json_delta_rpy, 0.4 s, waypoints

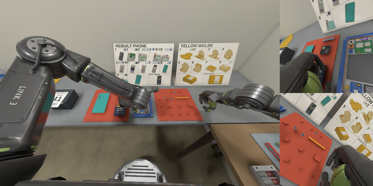R 407 -331 76, -1 1 -100, 100 4 -1, 7, tips 17 31 107, 18 63 108, 7 44 74, -10 40 66, -22 39 60. L 412 62 38, 1 1 -100, -77 -64 -2, 17, tips 17 -24 106, 17 -69 108, 6 -43 74, -10 -40 66, -21 -39 60. Base. Camera 101 -1 492, 69 2 -73, 3 -100 0

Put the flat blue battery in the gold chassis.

{"right": {"position": {"x": 0.4, "y": 0.7, "z": 0.4}, "rotation": {"roll": -0.1, "pitch": 0.0, "yaw": 0.0}, "thumb": {"thumb_x": 0.1, "thumb_y": 0.1, "thumb_z": 0.0}, "index": {"index_x": -0.1, "index_y": -0.3, "index_z": 0.0}, "middle": {"middle_x": 0.0, "middle_y": 0.1, "middle_z": 0.2}, "ring": {"ring_x": 0.0, "ring_y": -0.1, "ring_z": -0.1}, "little": {"little_x": 0.2, "little_y": 0.0, "little_z": 0.0}}, "left": {"position": {"x": 1.9, "y": 54.8, "z": 8.4}, "rotation": {"roll": -0.4, "pitch": 0.1, "yaw": -30.7}, "thumb": {"thumb_x": -0.1, "thumb_y": 0.2, "thumb_z": 0.0}, "index": {"index_x": -0.4, "index_y": 0.0, "index_z": 0.0}, "middle": {"middle_x": 0.0, "middle_y": 0.0, "middle_z": 0.1}, "ring": {"ring_x": -0.1, "ring_y": 0.2, "ring_z": -1.0}, "little": {"little_x": 0.3, "little_y": 0.0, "little_z": 0.2}}}
